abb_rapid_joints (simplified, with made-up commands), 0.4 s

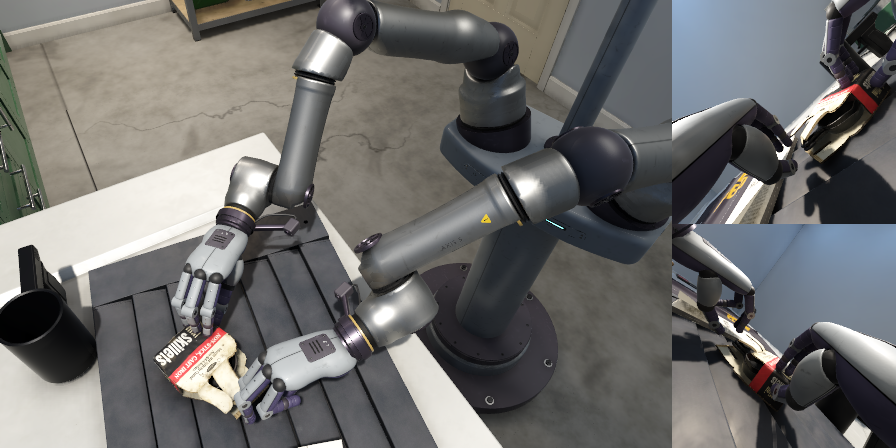R joints 6 59 88 -42 -41 4, 768 -179 71, 58 30 -76, 67 35 65, 22, tips 17 32 136, 24 71 138, 6 71 137, -13 67 133. L joints -20 71 63 27 -28 -50, 792 -22 69, 62 -5 -78, -74 30 -60, 21, tips 17 -33 137, 24 -70 138, 6 -70 138, -11 -30 88. Camera 885 215 745, -45 -46 -77, -72 70 1
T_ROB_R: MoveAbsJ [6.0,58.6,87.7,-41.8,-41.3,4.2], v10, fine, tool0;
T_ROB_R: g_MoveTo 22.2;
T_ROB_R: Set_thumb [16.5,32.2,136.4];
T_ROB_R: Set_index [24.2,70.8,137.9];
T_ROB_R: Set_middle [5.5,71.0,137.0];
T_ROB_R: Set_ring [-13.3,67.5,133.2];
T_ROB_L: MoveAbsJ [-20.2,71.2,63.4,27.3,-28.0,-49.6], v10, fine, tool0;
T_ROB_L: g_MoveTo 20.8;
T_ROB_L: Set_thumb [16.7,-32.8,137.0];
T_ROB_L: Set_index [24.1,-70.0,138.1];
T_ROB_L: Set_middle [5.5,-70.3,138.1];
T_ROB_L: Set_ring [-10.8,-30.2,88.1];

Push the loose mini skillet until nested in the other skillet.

T_ROB_R: MoveAbsJ [5.4,53.3,94.8,-39.8,-42.3,2.0], v100, fine, tool0;
T_ROB_R: g_MoveTo 31.5;
T_ROB_R: Set_thumb [16.5,25.8,136.5];
T_ROB_R: Set_index [24.7,77.7,138.0];
T_ROB_R: Set_middle [5.5,77.4,137.0];
T_ROB_R: Set_ring [-13.8,76.2,133.2];
T_ROB_L: MoveAbsJ [-19.4,62.2,75.4,23.7,-30.5,-46.0], v150, fine, tool0;
T_ROB_L: g_MoveTo 38.2;
T_ROB_L: Set_thumb [16.7,-22.2,137.0];
T_ROB_L: Set_index [25.1,-80.8,138.1];
T_ROB_L: Set_middle [5.5,-80.9,138.1];
T_ROB_L: Set_ring [-10.9,-30.3,87.5];
